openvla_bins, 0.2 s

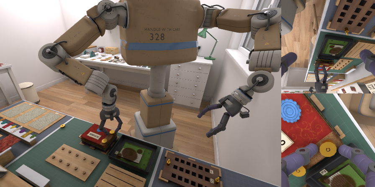R -147 194 682, -1 87 49, 90 -20 38, 31, tips 0 -24 146, 0 23 147. L 263 125 543, -58 69 43, -9 47 -88, 95, tips 0 56 146, 0 -55 147. Base. Camera 560, 1 -88 -48

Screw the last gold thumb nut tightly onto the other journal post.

128 128 128 128 128 128 42 128 132 128 128 123 128 128 128 128 128 128 128 192 128 128 128 128 128 128 128 128 128
